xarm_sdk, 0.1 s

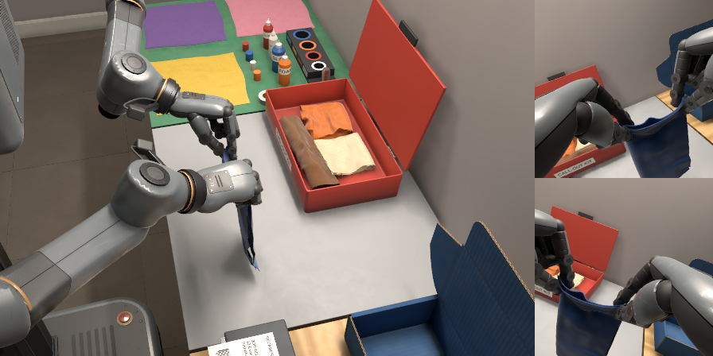R 447 -206 262, 31 36 -88, 95 -4 32, 0, tips 15 37 125, 24 51 125, 6 44 68, -13 42 60. L 447 -104 260, 28 -39 -88, -95 4 -32, 0, tips 14 -40 124, 24 -52 125, 6 -45 64, -14 -43 56. Base. Camera 300 -844 971, 20 67 -72, 96 -28 1
right.set_servo_cartesian([447.2, -206.5, 261.9, 160.2, -20.5, 95.1])
right.set_gripper_position(0)
right.move_thumb(14.5, 37.4, 124.6)
right.move_index(23.8, 50.6, 124.9)
right.move_middle(5.6, 43.7, 67.8)
right.move_ring(-13.4, 41.7, 59.6)
left.set_servo_cartesian([447.1, -104.4, 260.1, -160.2, -20.9, -100.0])
left.set_gripper_position(0)
left.move_thumb(13.9, -39.8, 124.1)
left.move_index(23.9, -51.7, 125.2)
left.move_middle(5.6, -45.0, 63.9)
left.move_ring(-13.6, -43.2, 56.2)
base.move(0.0, 0.0, 0.0)

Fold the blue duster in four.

right.set_servo_cartesian([447.3, -206.6, 261.8, 160.1, -20.4, 95.0])
right.move_thumb(17.6, 47.7, 121.7)
right.move_index(23.8, 42.7, 121.9)
right.move_middle(5.6, 43.7, 67.9)
right.move_ring(-13.5, 41.5, 59.1)
left.set_servo_cartesian([447.2, -104.5, 259.9, -160.1, -21.0, -100.1])
left.set_gripper_position(5)
left.move_thumb(17.7, -52.9, 120.4)
left.move_index(22.9, -37.6, 119.3)
left.move_middle(5.6, -45.0, 63.8)
left.move_ring(-13.5, -43.2, 56.1)
base.move(0.1, 0.0, 0.0)
